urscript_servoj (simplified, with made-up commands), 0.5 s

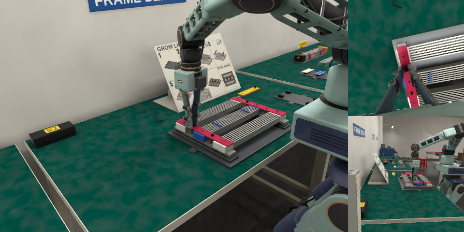R joints -80 63 -72 114 71 65 152, 422 211 879, -1 1 -100, 5 -100 -1, 18. Torso joints 372. Base. Camera -203 784 1302, 71 -56 -43, -64 -77 -5
servoj([-1.3882, 1.0998, -1.2555, 1.9823, 1.2305, 1.1353, 2.6470])
rq_move(222)
set_torso([0.372])
set_base([0.000, 0.000, 0.0000])

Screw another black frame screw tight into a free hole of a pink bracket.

servoj([-1.3665, 1.0308, -1.2046, 1.9837, 1.1620, 1.0748, 2.1285])
rq_move(221)
set_torso([0.371])
set_base([0.000, 0.000, -0.0001])
